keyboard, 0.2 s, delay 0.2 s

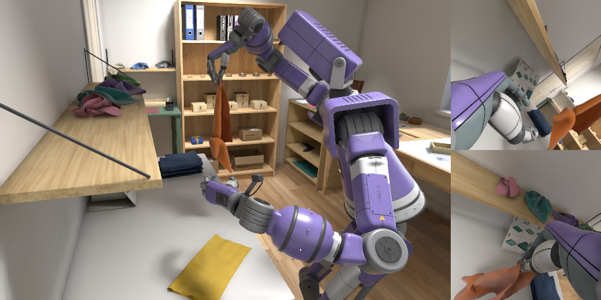R -22 147 1132, 0 100 0, -99 0 11, 0, tips 14 46 125, 22 51 126, 4 51 126, -12 46 122. L -2 399 866, 11 9 99, 99 1 -11, 40, tips 15 -20 124, 21 -74 125, 4 -74 125, -12 -75 122. Base. Camera 1460, 1 33 94, 100 -2 0

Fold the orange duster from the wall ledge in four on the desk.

R> a6 e3 L> a1 r9 w14 k1 q1 x8 index 0 -1 0 middle 0 -2 1
